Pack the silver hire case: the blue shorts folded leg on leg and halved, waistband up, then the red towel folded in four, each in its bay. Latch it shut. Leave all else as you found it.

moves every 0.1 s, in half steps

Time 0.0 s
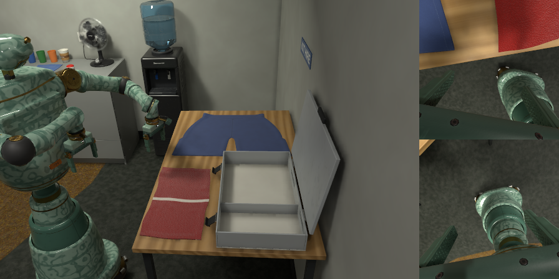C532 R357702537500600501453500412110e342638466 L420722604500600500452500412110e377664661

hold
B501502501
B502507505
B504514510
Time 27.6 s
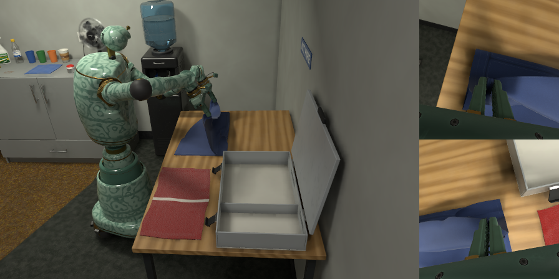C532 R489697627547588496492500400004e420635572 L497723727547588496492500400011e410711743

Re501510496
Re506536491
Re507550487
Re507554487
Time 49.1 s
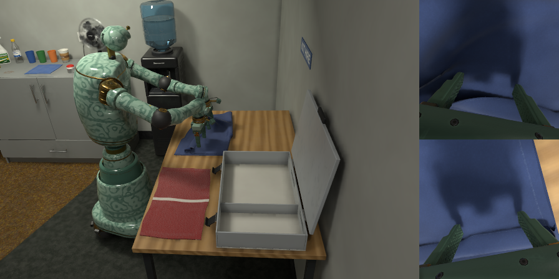C532 R475748646505600499473500404091e434677586 L489747694520598496475501403081e420695740

R498506500 L496508501e505490513
R496510501 L494512501
R494510501 L492512500
R491506502 L489510502
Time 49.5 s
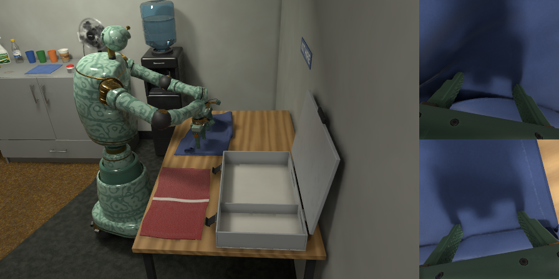C532 R474750646505600499473500404091e434678586 L487749694520598495475500403081e421695742

R487502501 L487506501
R484500500 L484500500500500500497
R480500499 L479498501
R475500502 L477500503
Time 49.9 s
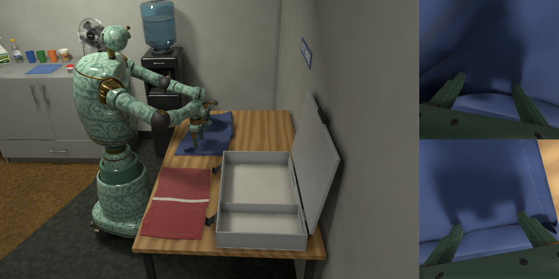C532 R470750646505600499473500404091e433679585 L484750694520598495475500403078e420697744

R470500504 L472500504
R467500503 L469498503498500500500
R465500500 L469498503
R465500500 L469500503500500500503
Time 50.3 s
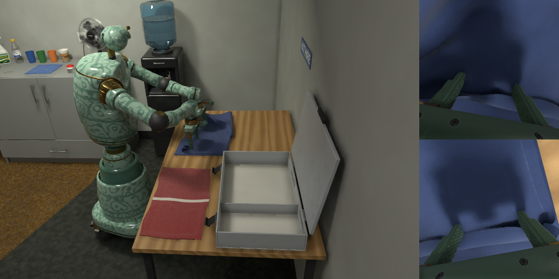C532 R464750646505600499473500404091e431679583 L477750695520598494475500403078e417700749

R467500503500500500497 L469500503
R467498501 L469500503
R469498501 L469500501500500500497
R471500502 L470498504
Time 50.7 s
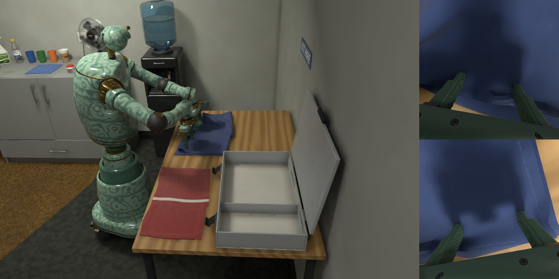C532 R457750646505600499473500404088e430679581 L471750695521598495475500403078e415703753

R473500500 L470498504
R475498501 L471500502
R473498500500500500503 L473500502
R473500500 L473500502
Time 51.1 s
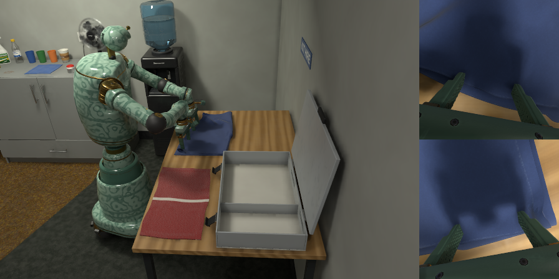C532 R451750646505600499473500404091e429679579 L465750696521598495475500403078e414705757

R473500500500500502497 L470500504500500502503
R475500501 L470500504
R473500500 L471498502
R473500500 L471498502
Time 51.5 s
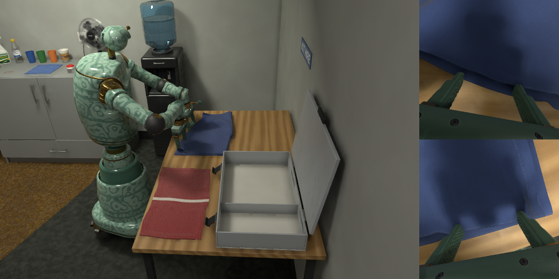C532 R447750646505600499473500404088e428680578 L460750696520598495475500403081e412707760

R471498502 L470498504
R471498502 L470498504
R471496502500500500503 L471496502500500500500
R473490502 L473490502
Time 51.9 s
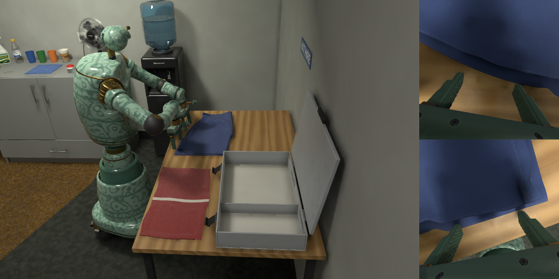C532 R440750647505600499473500404091e427680577 L453749697520598495475500403081e410708762

R479480503 L477480503
R485468503 L481468504
R491454502 L487456505
R494452501500498500500 L491454504
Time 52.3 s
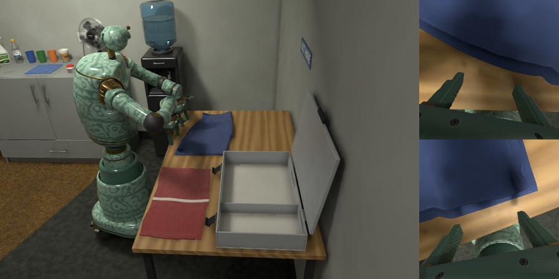C532 R437742647505600499473500404091e427677576 L449742698520598495475500403081e412705765

R496472499 L496472501
hold
hold
hold
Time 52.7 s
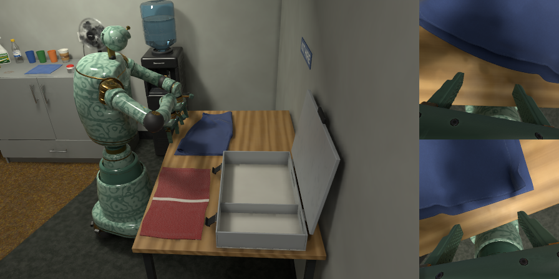C532 R437740647505600499473500404091e427675576 L449740698520598495475500403081e413703765

R500496500 L498496500e503488503
R500484500e498486502 L498486500500500498500e510458510
R500468500e496464501 L500470500e511428513
R498456502500500498500e493446503 L498454500e509412512
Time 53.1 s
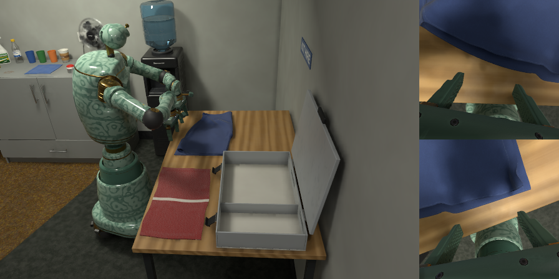C532 R437735647505600499473500404091e427672576 L449735697521598495475501403081e415694767

R498446502e493438503 L498444502e508406510
R498444500e493440503 L498444502e505414507
R500452500e493446503 L500454500e500430502
R500460500e493452503 L500460500e496440499
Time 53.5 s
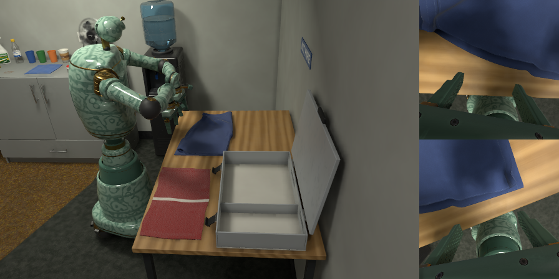C532 R437726647506600499473501404091e425659576 L449725698521598495475500403081e416676768

R500460500e493452503 L498462500e496440499
R498460500e493452503 L500458500e496438499
R498460500e495450503 L500458500e496436499
R500466500e495454505 L498468500e496442499
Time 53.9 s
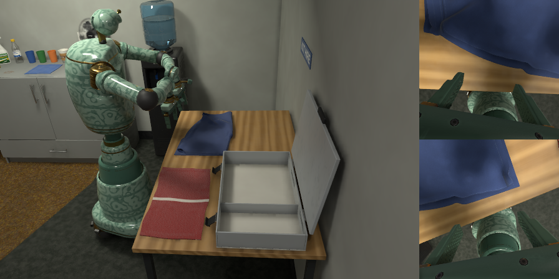C532 R437716647506600499473500404091e424649577 L449716698521598495475500403081e415663768

R500480500e497466505 L500482502e496454499
R498494500500500502500 Le498476500
R500500500 L500500500500500502500
hold
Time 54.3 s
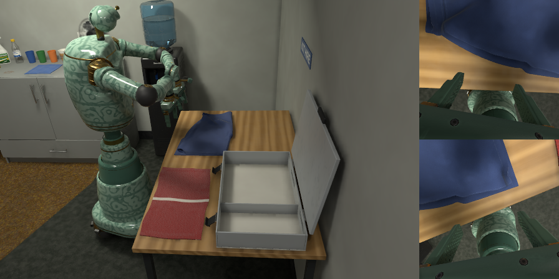C532 R437715647505600499473500404091e423644578 L449715698520598495475500403081e415657768

hold
L498496500
B500498502
B500492509
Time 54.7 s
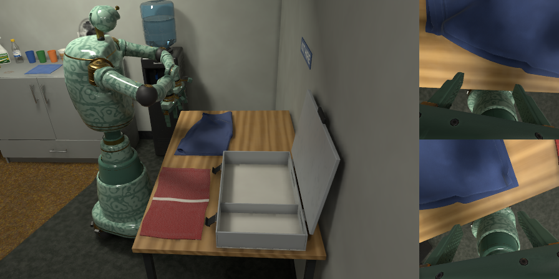C532 R437715647505600499474500403091e424644578 L449715698520598495476500403081e415657768

B501483520
B503474530
B505466539
B506459548
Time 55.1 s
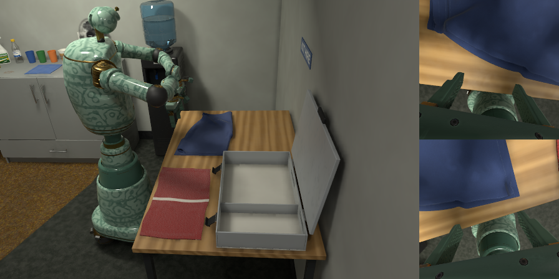C532 R444715645505600499483500401091e435644575 L450715696520598497485500401081e410657763

B506454555
B507449560
B508445563
B509442566
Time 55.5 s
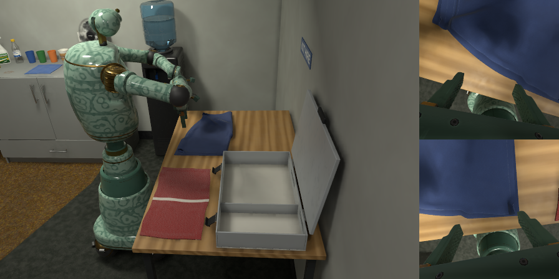C532 R456715643505600500501500400091e459644573 L453715695521598500503500400081e402657754

B509442567
B509444565
B508448561
B507451557
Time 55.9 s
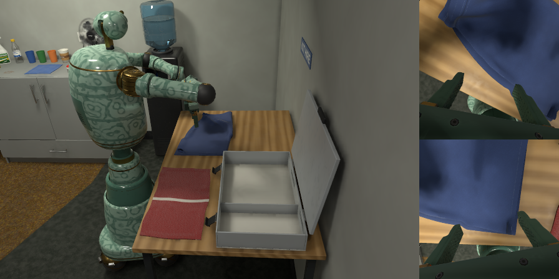C532 R469715643505600501520500402091e486644575 L457715694520598504522500402081e395657742

B506457550
B505464542
R498498502 B504471533
B502480524
